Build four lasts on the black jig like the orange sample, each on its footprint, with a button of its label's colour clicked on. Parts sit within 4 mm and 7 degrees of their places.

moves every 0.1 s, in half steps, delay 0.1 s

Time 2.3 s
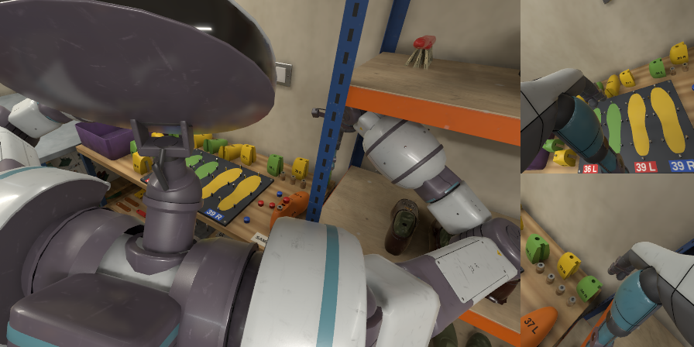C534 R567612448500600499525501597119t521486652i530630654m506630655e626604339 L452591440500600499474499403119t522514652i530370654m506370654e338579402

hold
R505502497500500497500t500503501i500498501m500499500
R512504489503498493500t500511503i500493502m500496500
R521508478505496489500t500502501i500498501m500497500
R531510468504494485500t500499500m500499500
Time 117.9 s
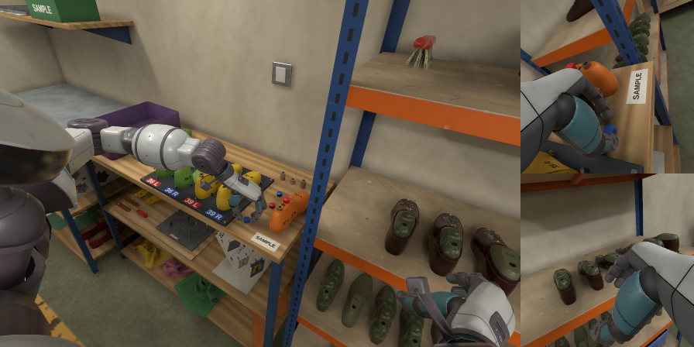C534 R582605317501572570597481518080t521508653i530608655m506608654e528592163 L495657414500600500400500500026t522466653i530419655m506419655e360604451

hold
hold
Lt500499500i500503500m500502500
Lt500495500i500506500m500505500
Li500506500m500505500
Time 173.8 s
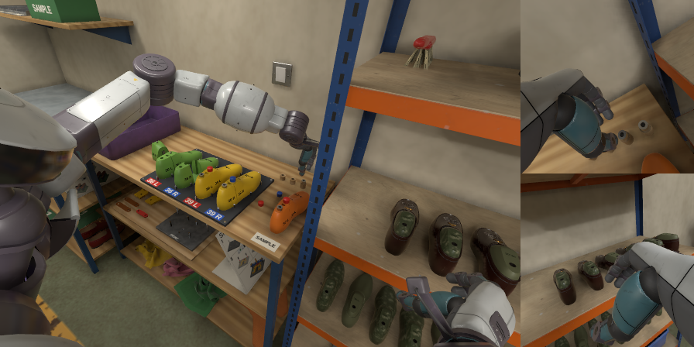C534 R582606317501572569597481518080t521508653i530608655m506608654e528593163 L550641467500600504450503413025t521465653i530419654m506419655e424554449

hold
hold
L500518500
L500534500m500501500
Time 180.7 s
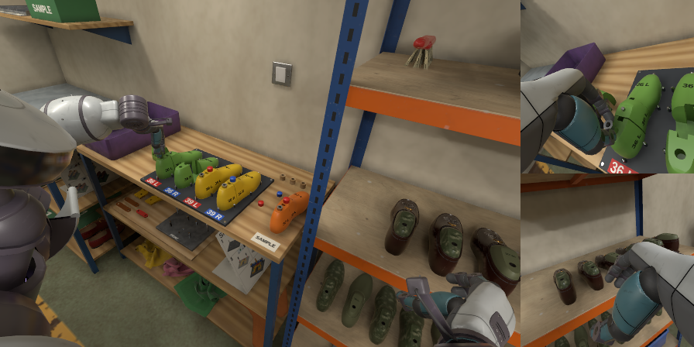C534 R582605317501572570597481518080t521508653i530608655m506608654e528593163 L406631476500600507519507402009t521457652i530425654m506430653e299591418

L500510500
L500512500
L500512500
hold
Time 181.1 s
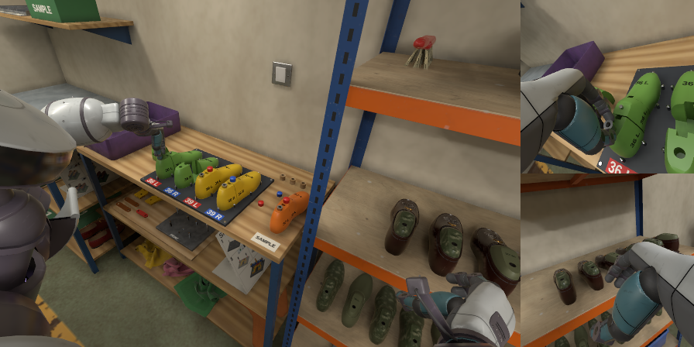C534 R582605317501572570597481518080t521508653i530608655m506608654e528593163 L406633476500600507519507402009t521457652i530425654m506430653e299591417

hold
L500500500
hold
hold
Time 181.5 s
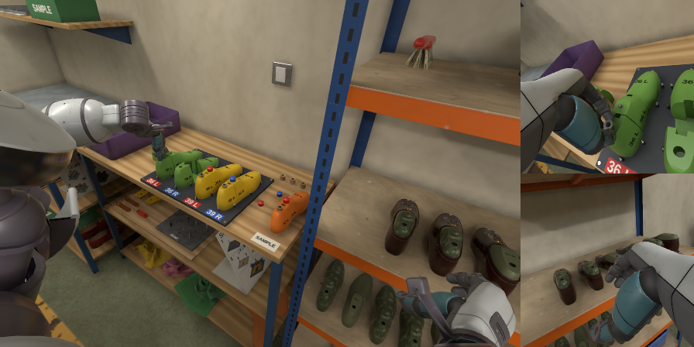C534 R582605317501572570597481518080t521508653i530608655m506608654e528593163 L406634476500600507519507402009t521457652i530425654m506430653e299591417

hold
hold
hold
L500498500t501496499i500504499
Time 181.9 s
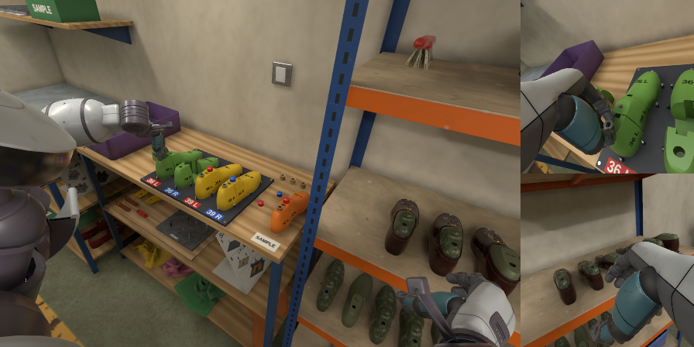C534 R582605317501572570597481518080t521508653i530608655m506608654e528593163 L406634476500600507519507402009t521457652i530425654m506430653e299591417

Lt501500500i500501500
Lt500501500i500499500m500499500
L500502500
L500500500t500501500i500499500m500498500
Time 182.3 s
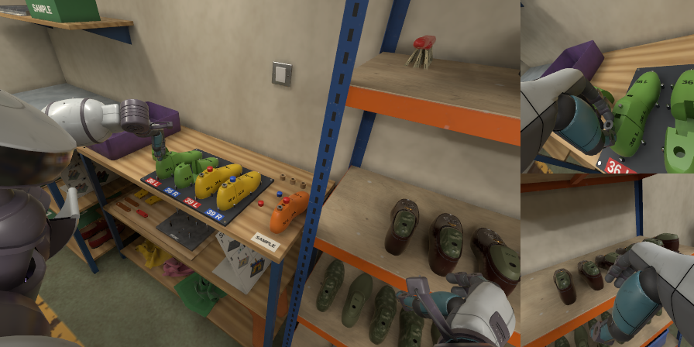C534 R582605317501572570597481518080t521508653i530608655m506608654e528593163 L406634476500600507519507402012t521459653i530423654m506430653e299591417

Li500499500m500498500
L500496500t500502500i500497500m500497500
L500492500t500503500i500498500m500494501
L502474499t500503500m500494501
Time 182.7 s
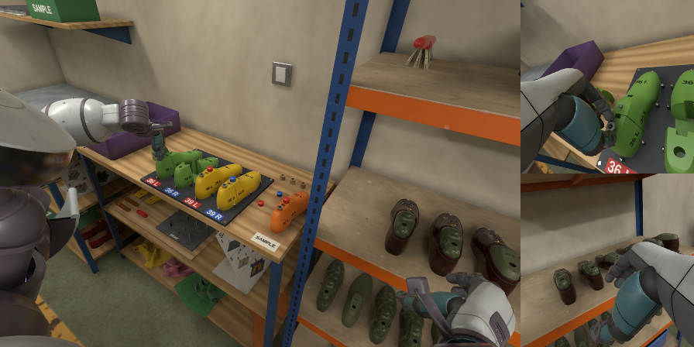C534 R582605317501572570597481518080t521508653i530608655m506608654e528593163 L406634476500600507519507402016t521460653i530421654m506427653e299591417

L509458496500502500500t501503500m500495501
L540454484498512501500t501502501
L577462471498522501500i500499501m500498501
L607478462498530501500i500499500e562476561
